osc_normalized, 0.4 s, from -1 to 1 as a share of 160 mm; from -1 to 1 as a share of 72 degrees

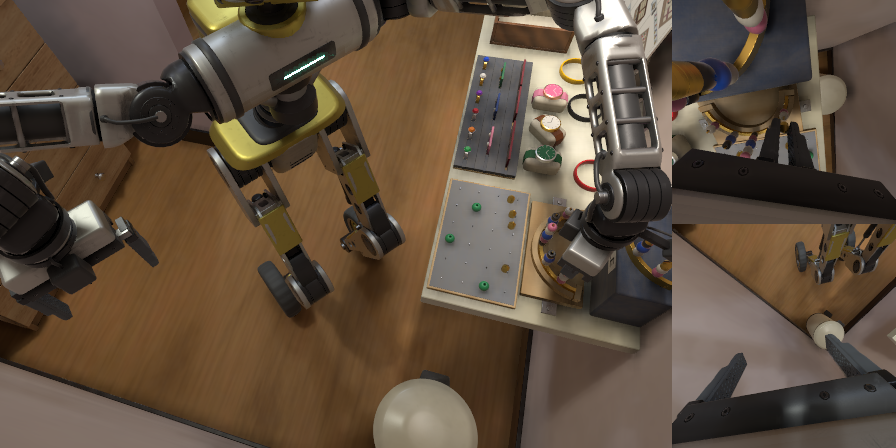R 252 -392 272, 0 0 -100, 0 100 0, 110. L 557 184 93, 0 0 -100, 25 -97 0, 12. Base. Camera 627 -238 812, -43 20 -88, 56 82 -9

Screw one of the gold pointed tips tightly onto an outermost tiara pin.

[0.000, 0.000, 0.000, 0.000, 0.000, 0.000, -1.00, -0.001, 0.001, -0.114, 0.000, 0.000, 0.000, 0.85, 0.000, 0.000, 0.000]
